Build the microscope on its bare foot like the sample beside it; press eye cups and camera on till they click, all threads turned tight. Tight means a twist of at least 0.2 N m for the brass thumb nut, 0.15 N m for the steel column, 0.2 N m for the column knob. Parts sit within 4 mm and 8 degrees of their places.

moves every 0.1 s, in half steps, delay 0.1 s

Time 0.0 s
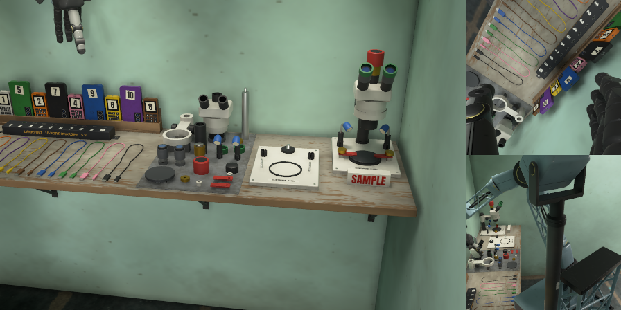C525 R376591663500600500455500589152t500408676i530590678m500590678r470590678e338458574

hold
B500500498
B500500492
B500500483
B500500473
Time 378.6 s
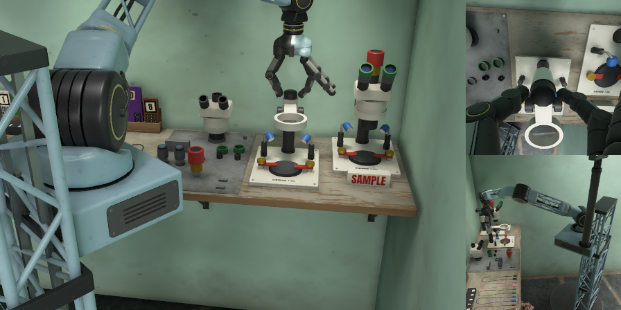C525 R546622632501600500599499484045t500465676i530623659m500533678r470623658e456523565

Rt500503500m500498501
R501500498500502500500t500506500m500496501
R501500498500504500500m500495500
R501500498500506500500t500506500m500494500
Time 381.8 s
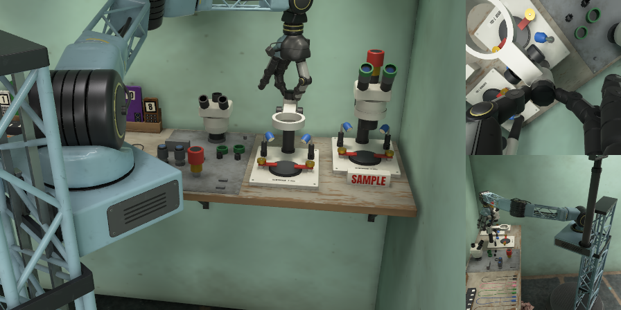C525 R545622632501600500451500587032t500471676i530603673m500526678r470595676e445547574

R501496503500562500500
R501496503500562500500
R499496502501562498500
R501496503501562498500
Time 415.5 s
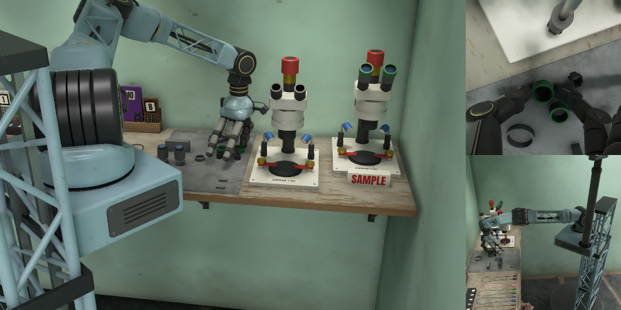C525 R506670638500600500447500415034t500469676i530624658m500527678r470623658e422552574

Rt500512496i500492506m500483494r500492506
R500490500i500492506m500483494r500492506
R500474500i500492506m500483495r500492506
R493446495500502500500i500492505r500492505
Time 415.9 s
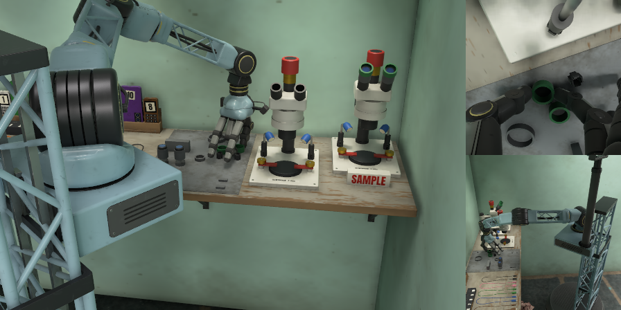C525 R506669638500600500447500415032t500470675i530615664m500526677r470615665e422552574

R483418489500506500500i500492505r500492505
R457410478500512500500i500492505r500492505
R423428461500518500500i500492505r500492505
R395458449498524499500i500492505r500492505
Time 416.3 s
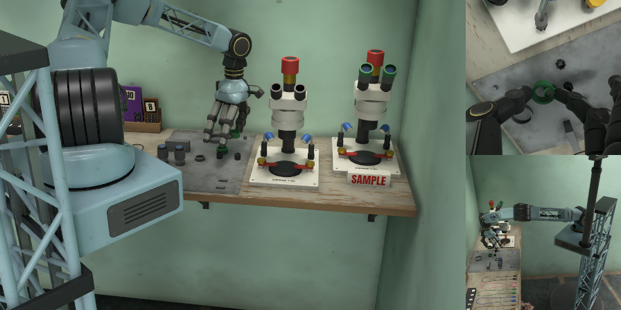C525 R497653634500600501441500419032t500471675i530604672m500526678r470604672e412539570

R383480442498528499500i500493503r500492504
R379492441497530501500e388472452
R380496439497530501500i500497501r500496502e391480449
R390498445497526501500i500497501
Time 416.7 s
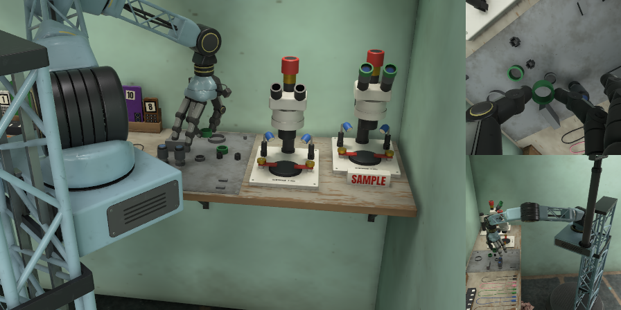C525 R474650623500600501426500433032t500471675i530597675m500526678r470596676e390531560

R407504453497522501500
R436512466497516501500
R466518483
R488518493
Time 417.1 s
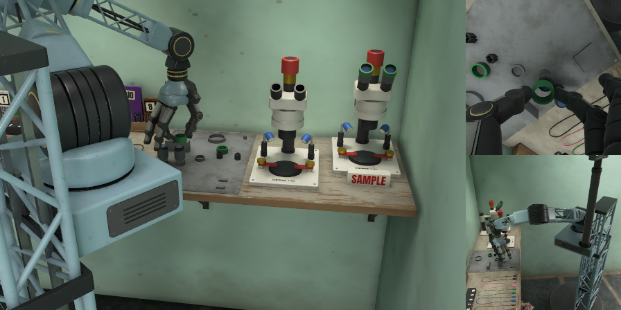C525 R460651616500600500419500442032t500471675i530595676m500526678r470595676e379529554

hold
hold
hold
R502500501500502500500
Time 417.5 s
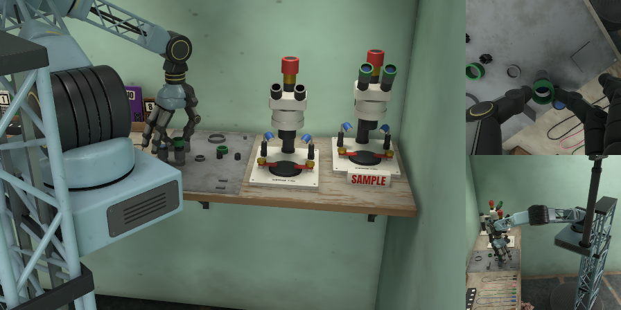C525 R459653615500600500419499441032t500471675i530595676m500526678r470595676e378530553

R504502500498502499500
R504504500
R503508499
R500512500
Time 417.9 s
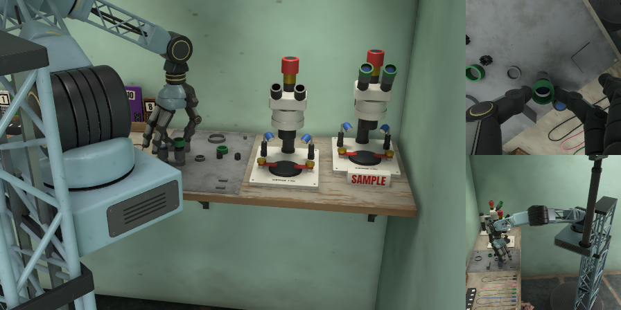C525 R460654615500600499418499442032t500471675i530595676m500526678r470595676e378531554

R500512500
R500512500
R500512500
R501510498
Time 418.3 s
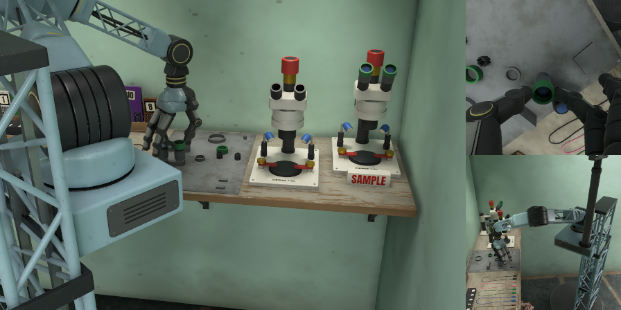C525 R460656615500600499418499442032t500471675i530595676m500526678r470595676e378533555

hold
R500500500
hold
hold
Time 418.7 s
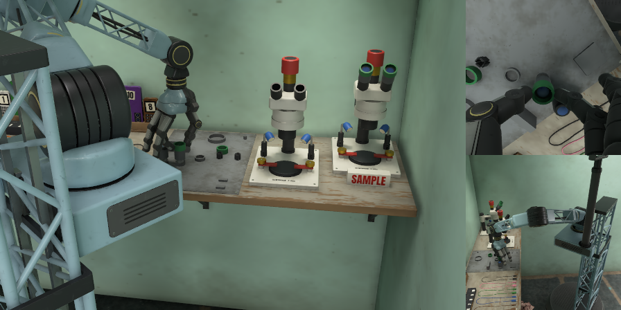C525 R460657615500600499418499442032t500471675i530595676m500526678r470595676e379533555

Rt500515496i500502499m500477492r500501499
Rt500526490i500505498m500461482r500504498
R500504500t500535484i500503499m500449471r500503498
R500508500i500500501r500501500
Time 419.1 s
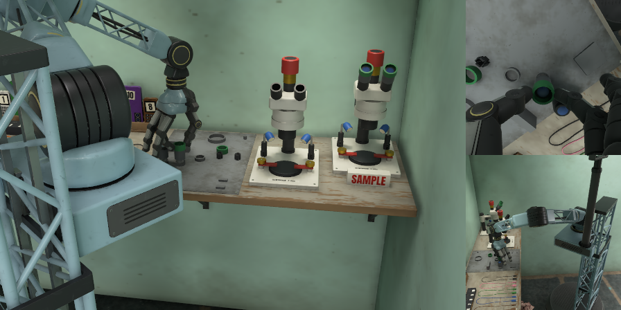C525 R460657616500600499418499442030t500472675i530598675m500525677r470598675e379533555

R501512498i500498501m500449470r500498501
R499516497i500497501
R499520497r500498501
R498522499
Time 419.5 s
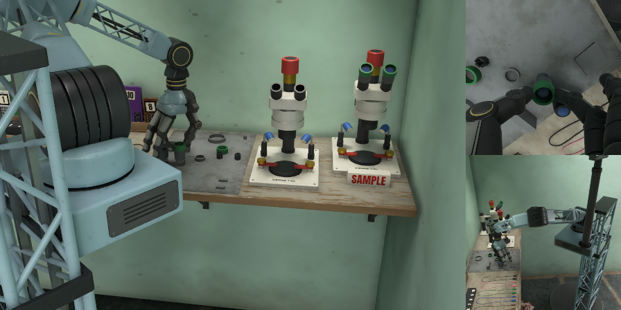C525 R460658616500600499418499442030t500473674i530595676m500525677r470596676e379533555

R500522500
hold
R499520497
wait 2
R499510497t500530488i500499501m500454477r500499500
R499498497t500527490m500458480
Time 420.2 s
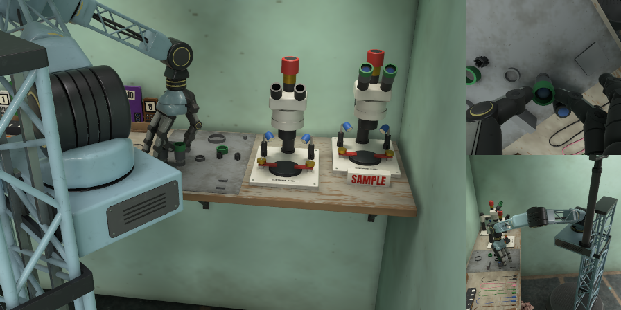C525 R460658616500600499418499442030t500473674i530595676m500526677r470595676e379533555

R501484498t500525491m500461482e493498495
R501466496t500524491m500463483e495486492
R509432488503500499500t500523492m500464485e494458481
R521404478504500500500t500522492m500466485e498430470
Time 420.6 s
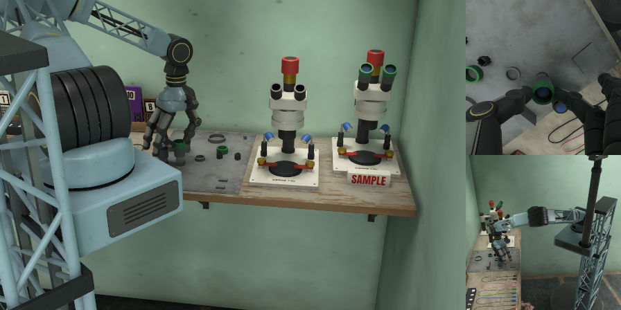C525 R460651615500600499418500442030t500472675i530594677m500525677r470594676e378530553

R539392457509500499500m500466486e503418463
R554398441511500498500t500521493m500467486
R566412426513500499500
R573422418514500497500
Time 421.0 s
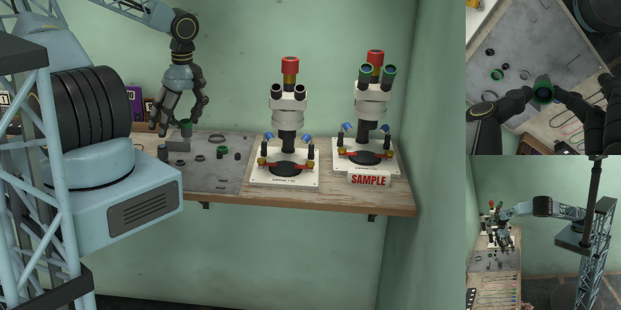C525 R468633606501600506419504442031t500472675i530594677m500526678r470594676e378517547

R579432412516500497500m500468487e532420465
R579436412516500497500e538424467
R585438414518502496500e548426469
R589438420518502496500e559426468
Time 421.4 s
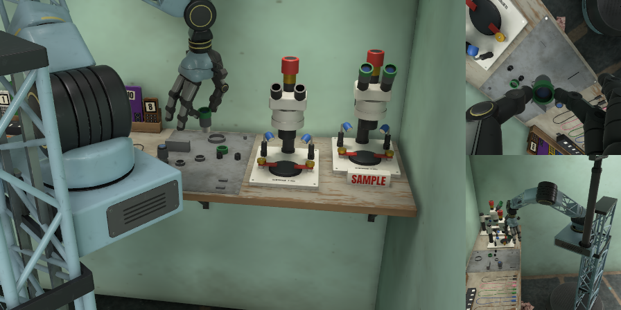C525 R485618587503598520419514443031t500472675i530594677m500526678r470594676e387496538

R593436428518500496500e569430470
R598434436518500496500e576434473
R603432446520500497500e582440475
R606430456520500497500
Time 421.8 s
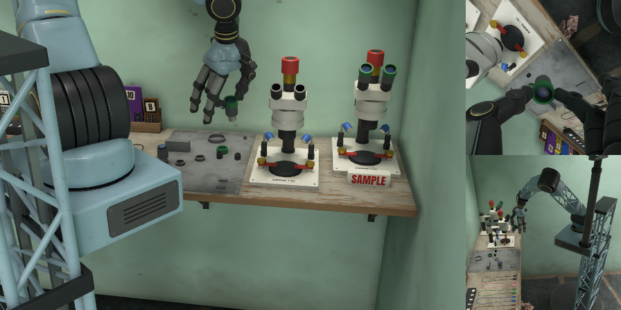C525 R504605574505594533419523446031t500472675i530594677m500526678r470594676e403482532

R609430470520500497500
R612432479521502495500
R615436489521502495500
R613442495523500496500e593480496
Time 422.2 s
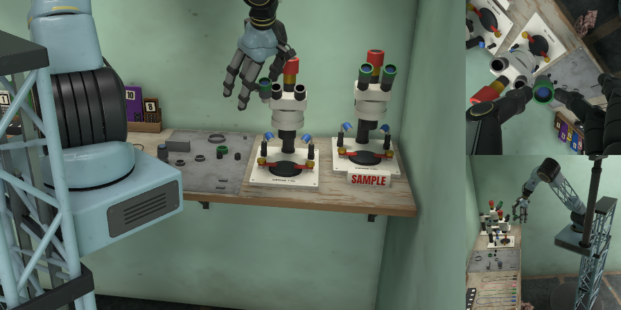C525 R527591569508588546420533450031t500472675i530594677m500526678r470594676e421473528

R600462507520500497500
R582488515516500497500
R547510522
R520518520
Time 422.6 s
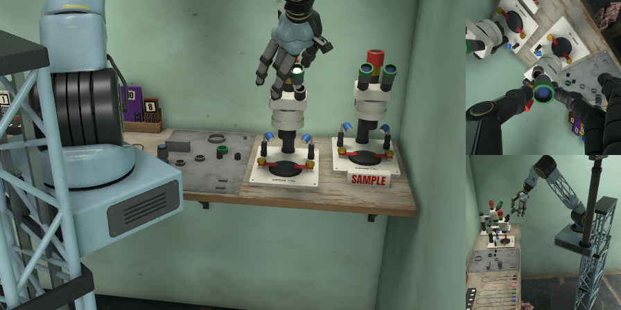C525 R543586571508583555420539454031t500472675i530594677m500526678r470594676e434473529

R501514513
R499506504
hold
hold
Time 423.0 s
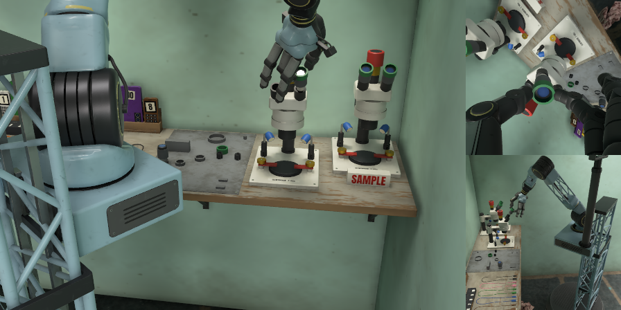C525 R544589573509583555420539454031t500472675i530594677m500526678r470594676e437475532

hold
R500500500502500501500
R501498503506498502500
R500500504
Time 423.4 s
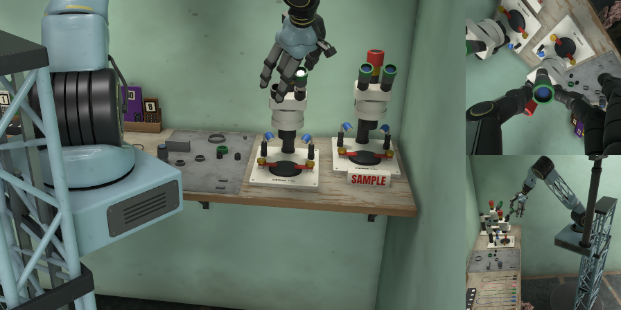C525 R544589573508582557420540454031t500472675i530594677m500526678r470594676e438475532

R500504506
R500508506
R502508507
R502508505
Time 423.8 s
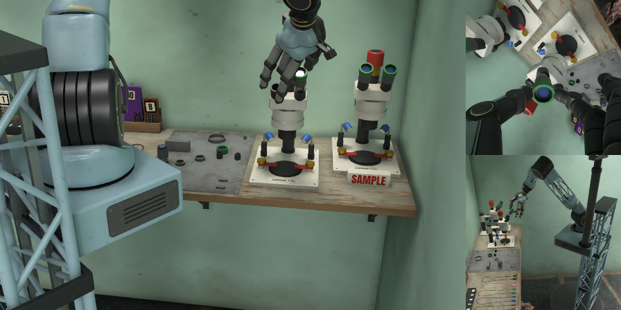C525 R544590574508582557421540454031t500472675i530594677m500526678r470594676e439476533

R500508504
R500508504
R502508505
R502508505
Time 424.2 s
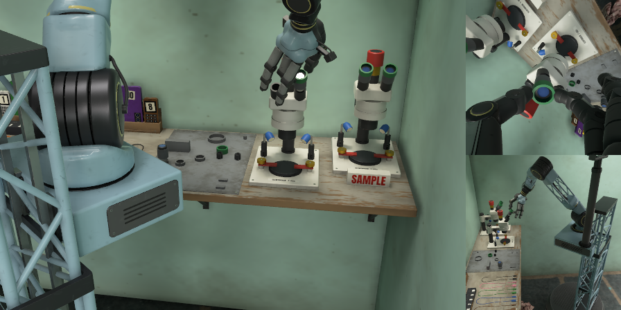C525 R544592576508582557421540454031t500472675i530594677m500526678r470594676e439477534

R500508506
R500508506
R502510505
R502508505
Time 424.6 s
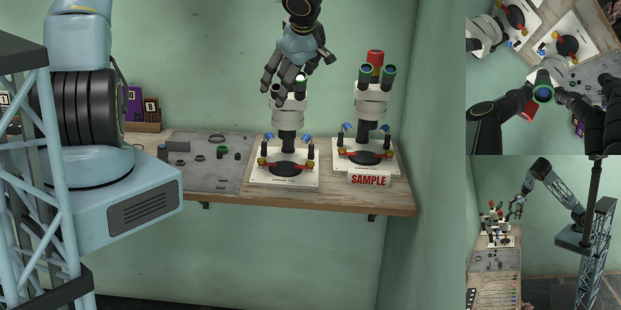C525 R544593577508582557421540454031t500472675i530594677m500526678r470594676e440478535

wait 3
R500500500
Rt500515495m500475491
Rt500505499m500491498
Rt500499500m500500501
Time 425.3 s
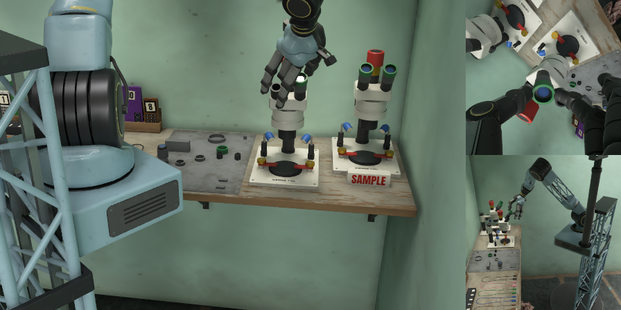C525 R545594577508582557421540454032t500471675i530594677m500526678r470594676e440478536

Rm500501500
hold
Rt500500499m500500499
Rt500497500m500502500
Rt500493500i500510495m500507500r500510495
Rt500493501i500517491m500508500r500519489
Rt500496501i500523486m500505500r500520488
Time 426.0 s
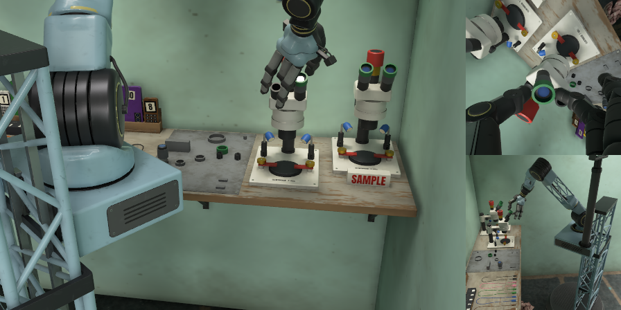C525 R545594577508581557421540454043t500466675i530599675m500532678r470599674e440478536

Ri500519487m500501500r500519487
Ri500512490r500513491
R499498497i500507494r500508494
R497486490i500505496r500504497
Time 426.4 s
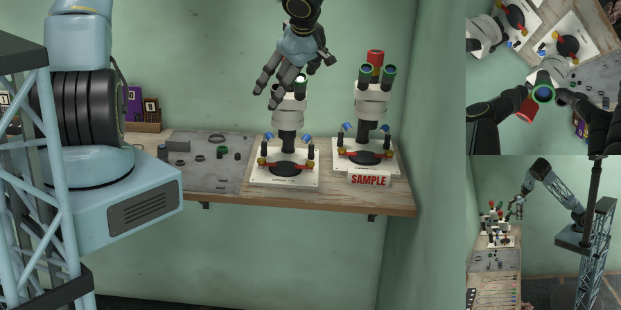C525 R545594577508581557421540454048t500463676i530620661m500535678r470622659e440478536

R493474478499500502500
R474466465495500502500r500501499e471476470
R453470455489500502500e447474465
R423494461480500501500e437466451
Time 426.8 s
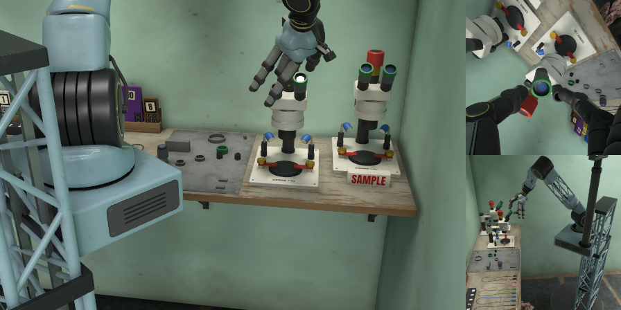C525 R542589572507583556420538453048t500463676i530625657m500535678r470624658e434474530

R405522469476500502500r500502498e448450428
R396544494471500504500e442470449
R392552520469500503500e423512500
R400556559467500503500
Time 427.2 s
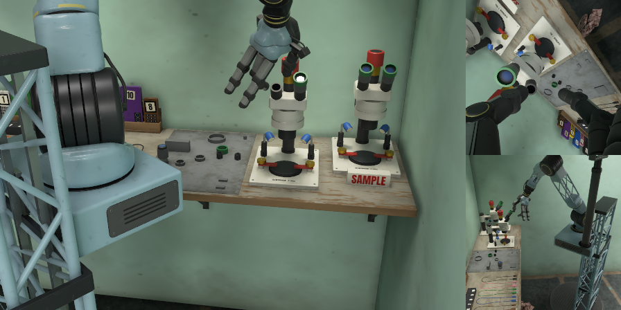C525 R525593567505589544419530449048t500463676i530625657m500535678r470623659e426467521

R412554589470500502500
R431546607473500503500
R445540616478500502500
R454536624482500504500
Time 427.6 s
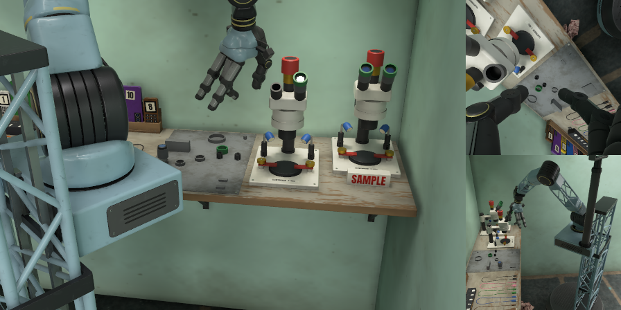C525 R508603582504597525419518444048t500463676i530625657m500535678r470623659e409480532

R461536629484500503500e478590573
R467540624487500501500e489592571
R468550622489500502500e499592568
R471564615489500502500
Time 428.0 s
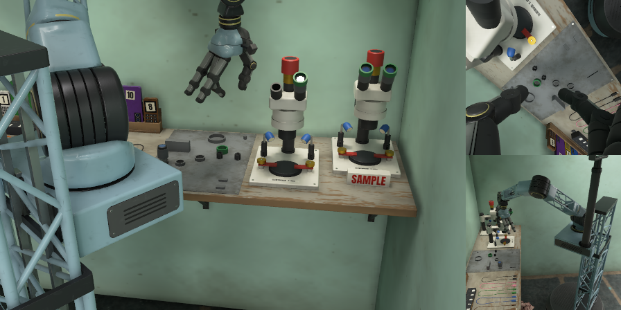C525 R499612610502599511418508443048t500463676i530625657m500535678r470623659e404503551

R475580604490498503500
R478596588493498502500
R482608572496500500500
R487620553497500501500
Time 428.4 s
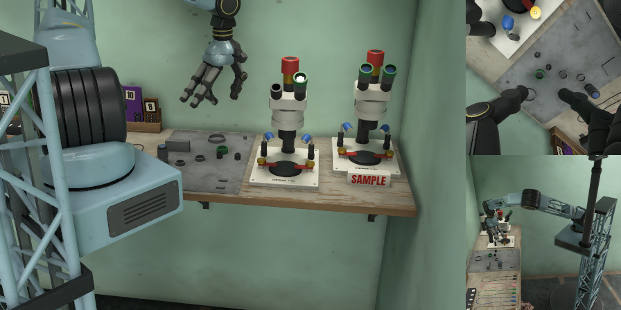C525 R493629630501600502419502442048t500463676i530625657m500535678r470623659e407522563

R493628538499500502500
R497620525
R500608513502500501500
R500580504
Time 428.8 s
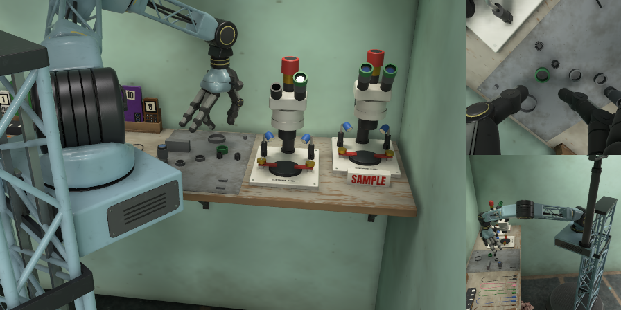C525 R492651637501600500418500442048t500463676i530625657m500535678r470623659e410535568

R503554499
R503524499
R500508500
hold
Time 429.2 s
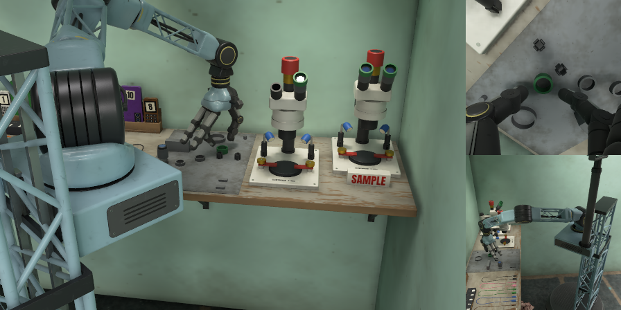C525 R492663637500600500418501442048t500463676i530625657m500535678r470623659e412543570

hold
R501514496
R502528494
R502536494
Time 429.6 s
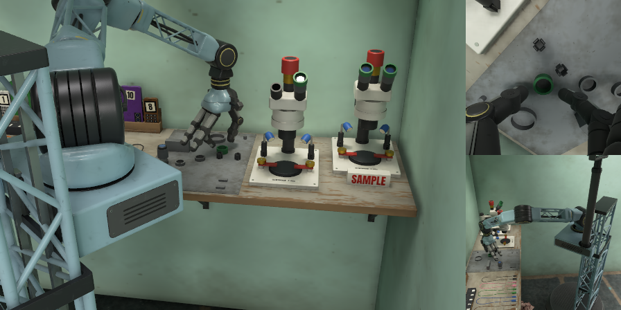C525 R492665637500600501418501442048t500463676i530625657m500535678r470623659e412543571

R501530498
R501516498
R500506500
hold
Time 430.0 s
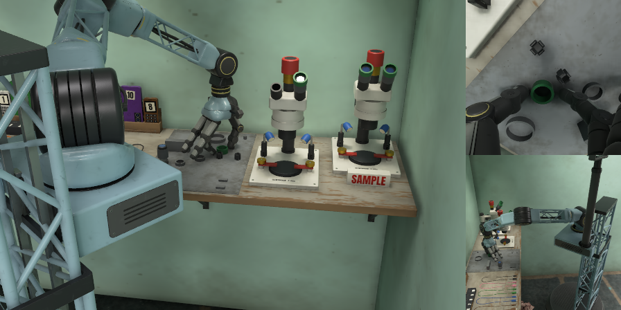C525 R492670637500600501419501442048t500463676i530625657m500535678r470623659e413546571

hold
Rt500502500m500498500r500502498
Rt500506500m500495500
hold
Rt500506500m500495500
Rt500506500m500495500
